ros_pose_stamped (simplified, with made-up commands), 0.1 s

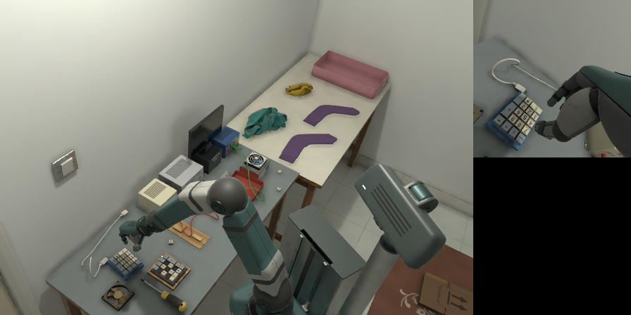R 318 -464 132, 5 2 -100, 39 -92 0, 18, tips 15 24 124, 15 70 125, 6 43 74. Base. Camera 564 401 1388, -45 -59 -68, -84 53 10
pose: {position: {x: 0.3181, y: -0.4642, z: 0.1320}, orientation: {x: -0.980, y: -0.198, z: -0.027, w: 0.005}}
gripper: {position: 0.0176}
thumb: {thumb_x: 0.0154, thumb_y: 0.0239, thumb_z: 0.1242}
index: {index_x: 0.0154, index_y: 0.0696, index_z: 0.1252}
middle: {middle_x: 0.0058, middle_y: 0.0433, middle_z: 0.0740}
base: {forward: 0.0000, left: 0.0000, turn_left: 0.000}

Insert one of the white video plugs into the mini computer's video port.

pose: {position: {x: 0.3172, y: -0.4642, z: 0.1323}, orientation: {x: -0.980, y: -0.198, z: -0.027, w: 0.004}}
gripper: {position: 0.0179}
thumb: {thumb_x: 0.0155, thumb_y: 0.0236, thumb_z: 0.1242}
index: {index_x: 0.0152, index_y: 0.0698, index_z: 0.1251}
middle: {middle_x: 0.0062, middle_y: 0.0430, middle_z: 0.0735}
base: {forward: 0.0265, left: -0.0002, turn_left: -0.015}
